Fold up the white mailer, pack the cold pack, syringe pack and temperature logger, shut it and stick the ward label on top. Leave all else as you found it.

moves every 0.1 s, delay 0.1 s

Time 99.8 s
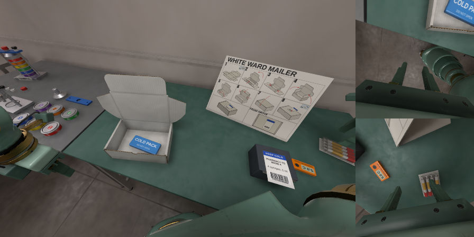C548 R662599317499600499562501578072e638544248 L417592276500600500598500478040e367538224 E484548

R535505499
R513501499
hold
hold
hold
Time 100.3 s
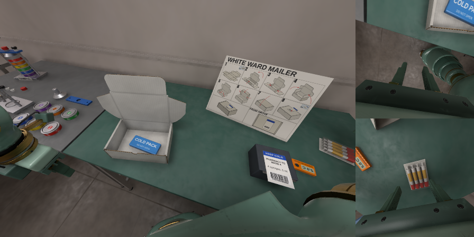C548 R677601317499600500562500579072e637544256 L417592276500600500598500478040e367538224 E484548

hold
hold
R501499501
R501500501
hold
hold
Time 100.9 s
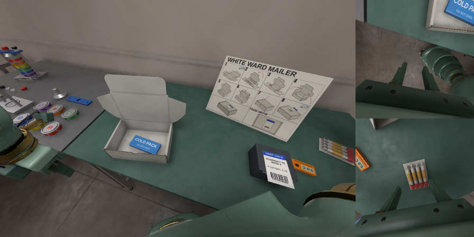C548 R677601318500600500562500579072e637544257 L417592276500600500598500478040e367538224 E484548

R500499499
R502510499500500500536
R505531500
R506543501500499500500
R506542501
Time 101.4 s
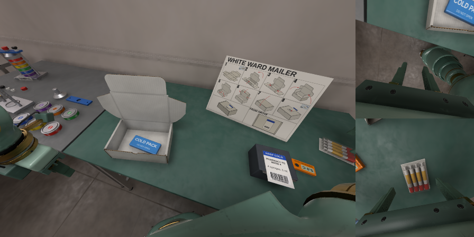C548 R679610318500600500561500579108e637544258 L417592276500600500598500478040e367538224 E484548

R504534500
R502525500
R501515500
R501506499
hold
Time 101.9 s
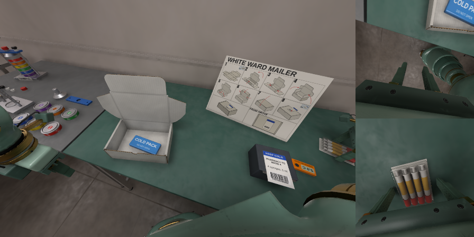C548 R680625318500600500561500579108e635545267 L417592276500600500598500478040e367538224 E484548

hold
hold
hold
R500500500500500500469
hold
hold
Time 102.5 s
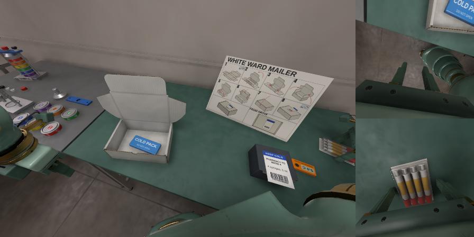C548 R680625318500600500561500579093e635545267 L417592276500600500598500478040e367538224 E484548

hold
R500497500
R499483500500500500494
R498467500
R494454500
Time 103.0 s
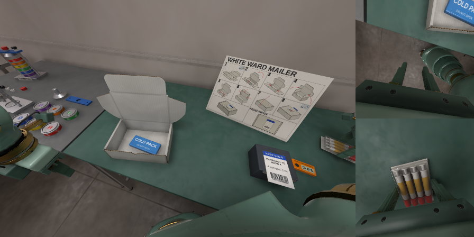C548 R680620318500600500561500579081e636545265 L417592276500600500598500478040e367538224 E484548

R488447500
R481445499e503497479
R475446499e502498482
R469453499499501500500
R462463500
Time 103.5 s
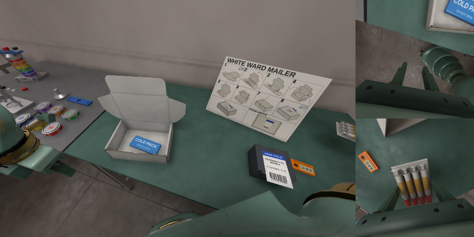C548 R670593319501600501561499579081e638544253 L417593276500600500598500478040e367539224 E484548

R453478500499501501500
R445490500e500496487
R441497500499501501500e500497490
R439499500e500496494
R438499500500501502500e500495497
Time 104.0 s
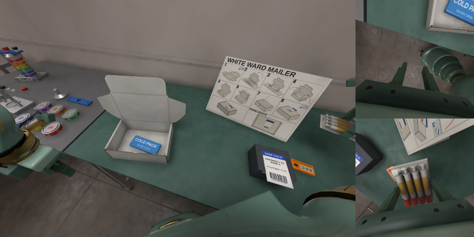C548 R643585318502600500563499578081e638542245 L417593276500600500598500478040e367539224 E484548

R437500499500501502500e500496502
R438500500499501501500e500494510
R438500500499501501500e500495517
R439500499e499497523
R439499500500501501500e499496527
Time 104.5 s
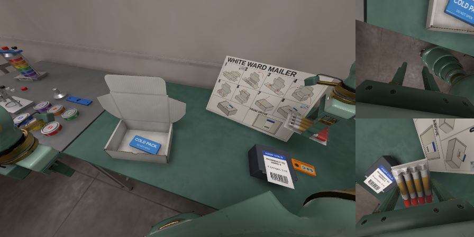C548 R610584317501600500564499577081e638538248 L417592276500600500598500478040e367538224 E484548

R438500500e496498536
R438500500499501501500
R439500499499501501500
R439501499500501501500
R439503499500501501500
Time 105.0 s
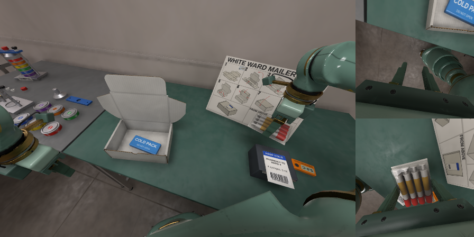C548 R577584316501600500566499575081e635537269 L417592276500600500598500478040e367538224 E484548

R440507500
R443515500500501501500e470507552
R449521499e468507545
R468514499
R488505499
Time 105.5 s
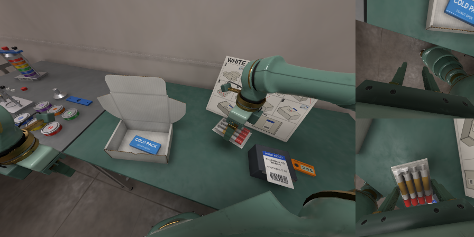C548 R547591315501600500567499574081e618542299 L417592276500600500598500478040e368538224 E484548

hold
hold
R500500499
hold
hold
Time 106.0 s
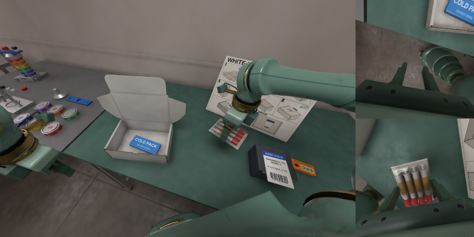C548 R546592315500600500567500574081e618542299 L417592276500600500598500478040e367538224 E484548

R500500499
hold
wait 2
B500503497
B502512490
B505525480
